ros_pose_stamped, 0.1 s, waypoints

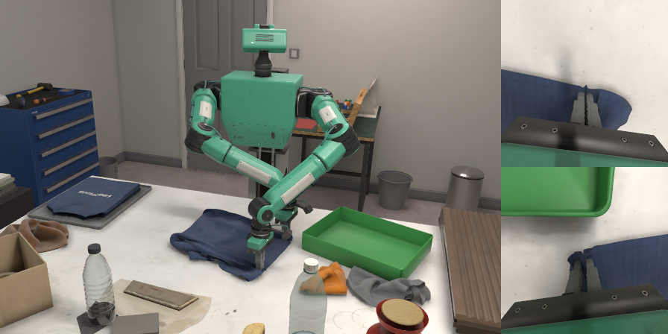R 454 201 818, -1 -1 -100, 98 -22 -1, 8. L 679 156 816, 1 0 -100, 98 -21 1, 2. Base. Camera 2008 465 1687, -91 -24 -35, -26 97 2
right_pose: {position: {x: 0.4543, y: 0.2009, z: 0.8182}, orientation: {x: 0.781, y: 0.624, z: -0.007, w: 0.000}}
right_gripper: {position: 0.0080}
left_pose: {position: {x: 0.6788, y: 0.1556, z: 0.8156}, orientation: {x: 0.777, y: 0.630, z: 0.001, w: 0.003}}
left_gripper: {position: 0.0024}
base: {forward: 0.0000, left: 0.0000, turn_left: 0.000}

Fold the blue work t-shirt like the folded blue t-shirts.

right_pose: {position: {x: 0.4547, y: 0.1919, z: 0.8299}, orientation: {x: 0.782, y: 0.624, z: -0.006, w: 0.000}}
right_gripper: {position: 0.0038}
left_pose: {position: {x: 0.6758, y: 0.1467, z: 0.8300}, orientation: {x: 0.777, y: 0.630, z: 0.000, w: -0.001}}
left_gripper: {position: 0.0014}
base: {forward: -0.0001, left: -0.0002, turn_left: 0.000}
